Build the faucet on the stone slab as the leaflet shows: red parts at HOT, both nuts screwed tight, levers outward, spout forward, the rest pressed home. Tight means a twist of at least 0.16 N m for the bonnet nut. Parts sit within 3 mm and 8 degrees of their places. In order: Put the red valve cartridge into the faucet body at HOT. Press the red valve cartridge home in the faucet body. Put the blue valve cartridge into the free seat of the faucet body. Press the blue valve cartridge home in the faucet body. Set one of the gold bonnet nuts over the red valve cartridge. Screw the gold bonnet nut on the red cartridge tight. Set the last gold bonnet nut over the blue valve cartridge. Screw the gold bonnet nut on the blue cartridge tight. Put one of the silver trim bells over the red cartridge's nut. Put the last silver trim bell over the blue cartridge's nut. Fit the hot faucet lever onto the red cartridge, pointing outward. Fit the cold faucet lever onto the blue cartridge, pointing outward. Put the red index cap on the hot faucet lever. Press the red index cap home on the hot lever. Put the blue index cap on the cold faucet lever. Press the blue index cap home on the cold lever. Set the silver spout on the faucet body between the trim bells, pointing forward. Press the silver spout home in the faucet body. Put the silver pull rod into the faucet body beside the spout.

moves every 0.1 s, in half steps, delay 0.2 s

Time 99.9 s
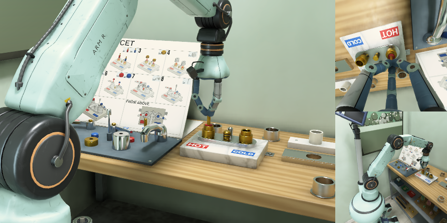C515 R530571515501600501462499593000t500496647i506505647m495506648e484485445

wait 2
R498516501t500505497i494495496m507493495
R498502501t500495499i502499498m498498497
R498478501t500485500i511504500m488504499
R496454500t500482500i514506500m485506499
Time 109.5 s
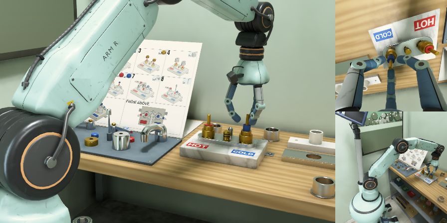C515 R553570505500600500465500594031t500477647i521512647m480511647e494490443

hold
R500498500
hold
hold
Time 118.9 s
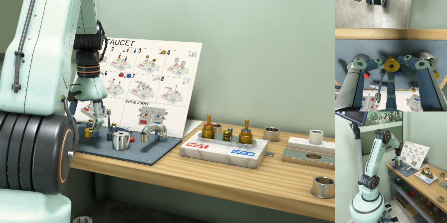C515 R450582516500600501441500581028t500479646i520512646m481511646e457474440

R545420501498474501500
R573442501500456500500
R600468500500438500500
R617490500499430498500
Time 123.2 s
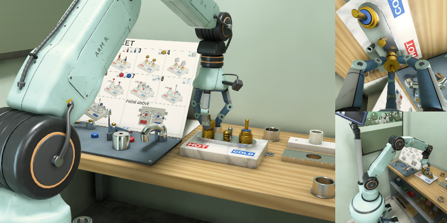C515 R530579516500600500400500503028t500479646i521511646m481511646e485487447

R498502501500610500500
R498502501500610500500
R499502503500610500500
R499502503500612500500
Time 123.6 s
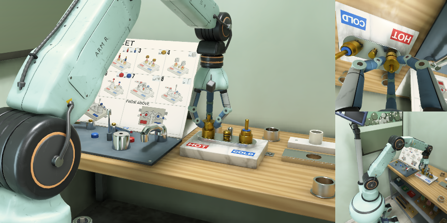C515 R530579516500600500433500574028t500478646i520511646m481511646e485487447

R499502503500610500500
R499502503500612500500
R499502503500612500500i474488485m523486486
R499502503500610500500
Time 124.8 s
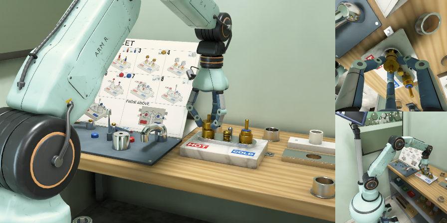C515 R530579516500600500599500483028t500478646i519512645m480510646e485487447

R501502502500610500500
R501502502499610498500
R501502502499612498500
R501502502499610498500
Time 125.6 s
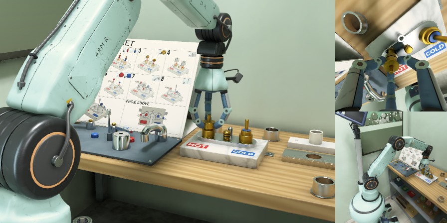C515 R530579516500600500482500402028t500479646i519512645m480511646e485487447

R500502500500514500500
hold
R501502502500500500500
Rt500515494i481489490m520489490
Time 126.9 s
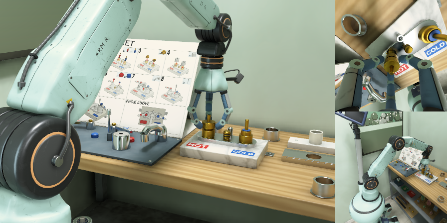C515 R530580516500600500510500401039t500473646i524514646m475513646e485487447

R500500500501382502500i501500501
R500500500501384502500t500499501i501500501
R500500500500384500500m500501500
R500500500500382500500
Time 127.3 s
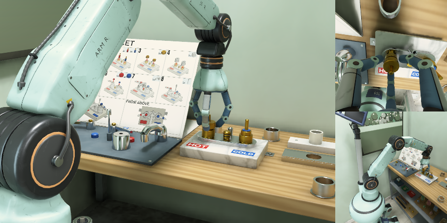C515 R530580516500600500583500444042t500471646i525515647m475514646e485487447

R500500500501382502500
R500500500501382502500
R500500500500382500500
R500500500500382500500
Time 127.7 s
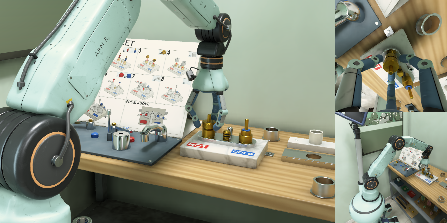C515 R530580516500600501596500528042t500470647i525514647m475515646e485487447

R500500500500382500500
R501500502500382500500
R501498502498382501500
R500500500499384503500
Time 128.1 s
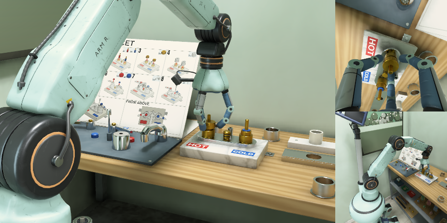C515 R530580516500600500539500592042t500470647i525514647m475515646e485487447

R499500498501382502500
R499500498500384500500
R500500500500382500500
R501500502500382500500
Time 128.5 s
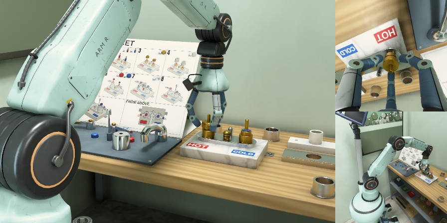C515 R530579516500600500455500589042t500470647i525514647m475515646e485487447

R500500500501382502500
R500500500501382502500
R500500500500382500500
R500500500500384500500
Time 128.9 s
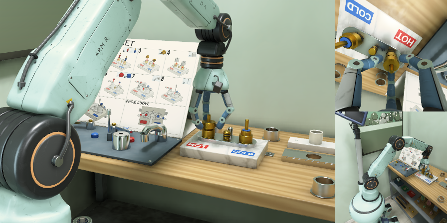C515 R530579516499600500402499522042t500470647i525514647m475515646e485487447

R500500500500388500500
R500500500500402500500
R499500498501424502500
R499500498501456502500
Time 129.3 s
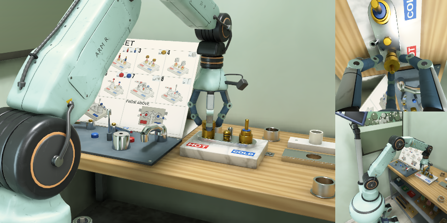C515 R530579516500600500417500445042t500470647i525514647m475515646e485487447

R500500500500486500500
hold
hold
R500500500500504500500t500506500i495497500m504498501
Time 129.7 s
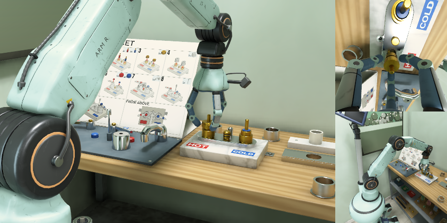C515 R530579516500600500430500429042t500470647i525514647m475515646e485487447

R500500500500508500500
R500500500500510500500t500506499m504498500
R500500500500510500500t500506500i499500500m505497500
R500500500500510500500t500506500m505497500
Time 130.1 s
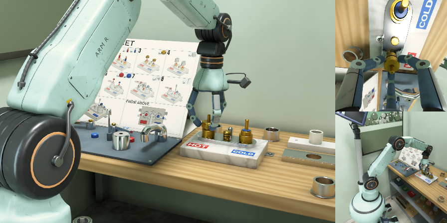C515 R530579516500600500426500432034t500476647i522513647m478513647e485487447

R500502500500514500500t500501500m502498500
R500502500500534500500t500508496i487493495m510494495
R499502498500560500500t500515492i478488489m518489489
R500500500499586498500t500516492i478488489m519488489
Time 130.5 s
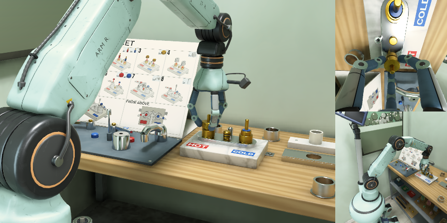C515 R530579516500600500417500444031t500478647i522512647m480512647e485487447

R500500500499608498500m518489490
R500498500500616500500t500516492i479488488m519489489
R498498501500616500500t500518491i476487486m521487487
R498500501499616498500t500520490i474486485m523486486
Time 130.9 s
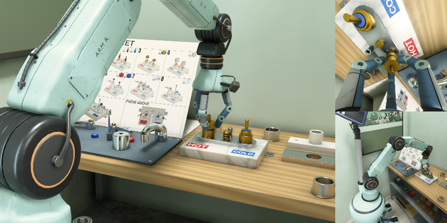C515 R530580516500600500401500515029t500478646i521511647m481511646e485487447

R498498501499616498500t500521489i472486484m524485485
R498498501500618500500
R498498501500618500500t500522489i473486484
R498498501500618500500
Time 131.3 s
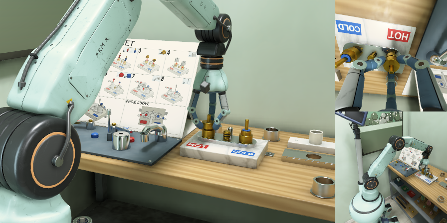C515 R530580516500600500447500585028t500478646i520511646m481511646e485487447

R499498503499618498500
R499498503499616498500
R499498503501618497500
R499498503502616499500
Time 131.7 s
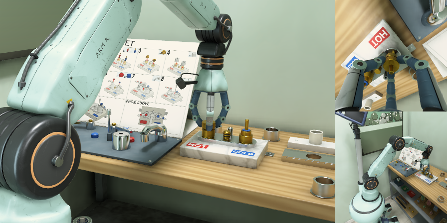C515 R530580515500600499532501595028t500478646i520511646m481510646e485487448

R499498503500616500500
R499498503500618500500
R500498504499616498500
R500498504501618497500i475485485
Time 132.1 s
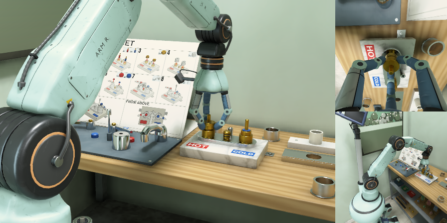C515 R530580515499600500593501538028t500478646i520511646m481510646e485487447

R499498503501616497500
R501498502500618500500
R502498503500618500500
R502498503499618498500
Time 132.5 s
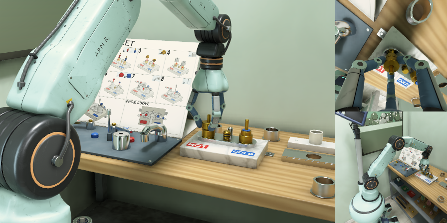C515 R530580515499600500588500453028t500478646i520511646m480511646e485487447

R501498502499620498500
R501498502501618497500i476484485m526487484
R501498502501614497500
R501498502499596498500
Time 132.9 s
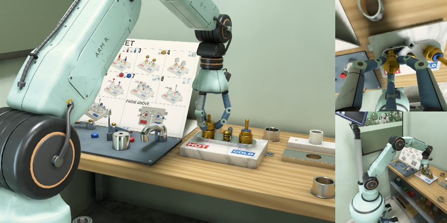C515 R530580516500600500520500402028t500478646i520511646m481511646e485487447

R501498502500576500500
R501498502500544500500
Ri474485484m524484484
hold
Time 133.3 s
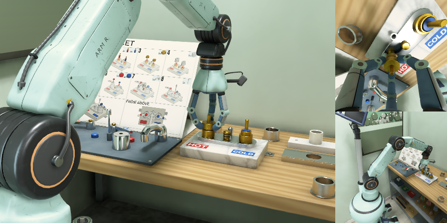C515 R530580516500600500465500406028t500479646i521511646m482512646e485487448

hold
R500498500500496500500t500511495i486492493m513492493
R500498500500492500500t500501500i500499500m501500500
R500498500500490500500t500498500i502501500m499502500
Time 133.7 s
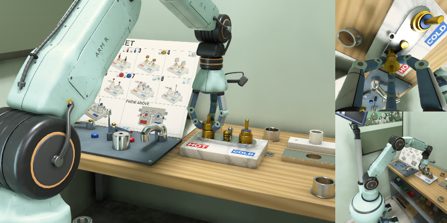C515 R530580516500600500465500406028t500479646i521511646m481511646e485487448

R500498500500486500500t500496500i504501500m497502500
R500500500500464500500t500493500i505502500m495503500
R500500500501438502500m495503500
R500502500501412502500i502502500m496502500
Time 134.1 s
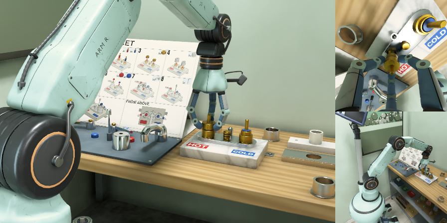C515 R530580516500600500480500402037t500474646i524513647m478514647e485487448

R502500499500394500500i500501500m498500500
R500500500500384500500
R500500500501382502500
R500500500501382502500
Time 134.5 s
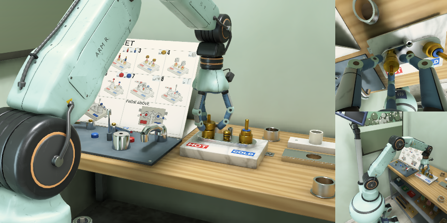C515 R530580516500600500552500414044t500470647i526515647m474515647e485487447

R500500500500384500500
R500500500500382500500
R500500500501382502500
R500500500501382502500
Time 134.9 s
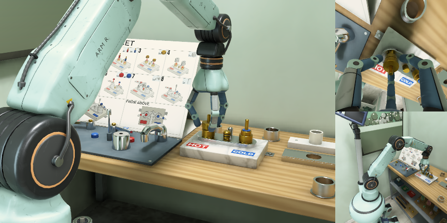C515 R530580516500600500599500484043t500470647i526515647m474515647e485487447

R500500500500380500500
R500500500500382500500
R500500500501384502500
R500500500501384502500
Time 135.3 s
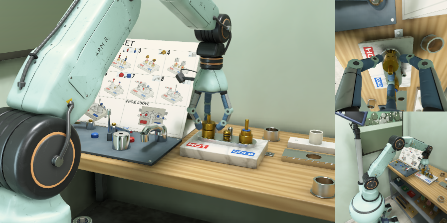C515 R530580516500600500575500567043t500470647i526515647m474515647e485487447

R500500500500384500500
R500500500500382500500
R500500500500382500500
R500500500500382500500
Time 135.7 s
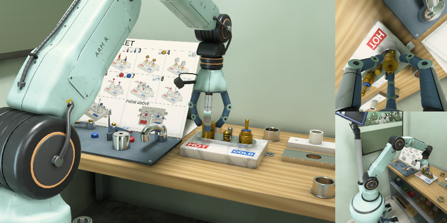C515 R530580516500600500498500600043t500470647i526515647m474515647e485487447

R500500500500382500500
R500500500500382500500
R500500500500382500500
R500500500501382502500
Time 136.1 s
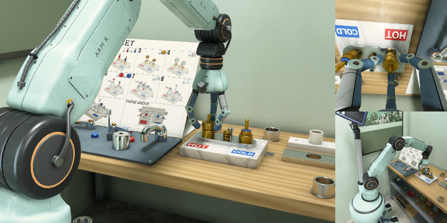C515 R530580516500600500422500562043t500470647i526515647m474515647e485487447

R500500500501382502500
R500500500500380500500
R500500500500384500500
R500500500500400500500
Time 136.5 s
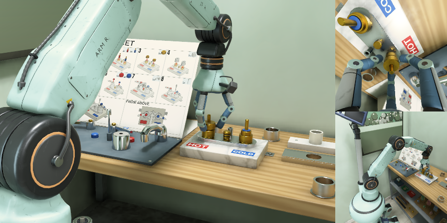C515 R530580516500600500402500479043t500470647i526515647m474515647e485487447

R500500500500424500500
R500500500500456500500
hold
hold
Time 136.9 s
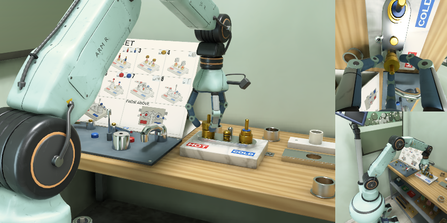C515 R530580516500600500429500430043t500470647i526515647m474515647e485487448

hold
R500500500500504500500t500505500i495497500m505497500
R500500500500508500500
R500500500500510500500t500505500i495497500
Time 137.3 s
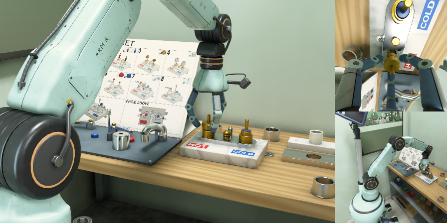C515 R530580516500600500429500430042t500471647i525515647m475514647e485487447

R500500500500510500500t500505500i495497500m505497500
R500500500500510500500t500505500i499500500m505497500
R500500500500512500500t500505500m501500500
R500500500500534500500t500507497i488494495m510494495
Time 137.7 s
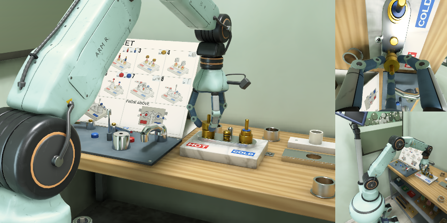C515 R530580516500600500424500435032t500477647i522512648m479512647e485487447

R500502500500560500500t500514493i479489489m518489490
R500502500500586500500t500515492i477487488m519488489
R500500500500606500500i479488489
R500500500499618498500t500515492i478488488m519488489
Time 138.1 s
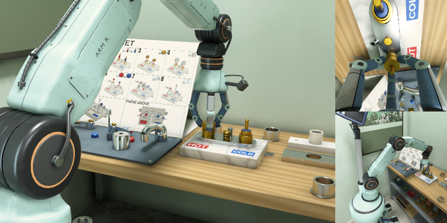C515 R530580516500600500404500471029t500478646i521512647m481511646e485487447

R498500501499618498500t500518491i475487486m521487487
R498500501500616500500t500520490i473486484m524486485
R498498501500618500500t500521490i472486484m525486485
R498498501500618500500
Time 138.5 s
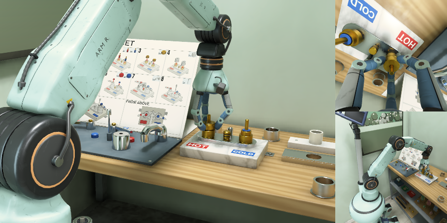C515 R530580516500600500416500554028t500478646i521511646m481511646e485487447

R498498501499616498500
R498498501499620498500
R499498503500618500500
R499498503500616500500
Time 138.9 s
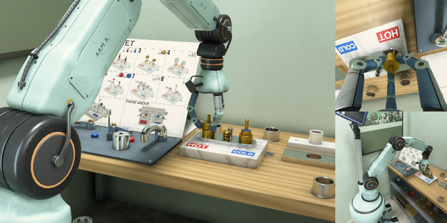C515 R530580516500600500489500599028t500478646i520511646m481510646e485487448

R499498503500618500500
R499498503501616497500
R499498503501618497500
R499498503500618500500
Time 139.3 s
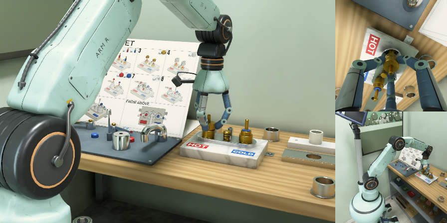C515 R530580515500600500568500573028t500478646i520511646m481510646e485487447

R499500503500618500500
R499500503499620498500
R499498503499618498500
R500498504501618497500
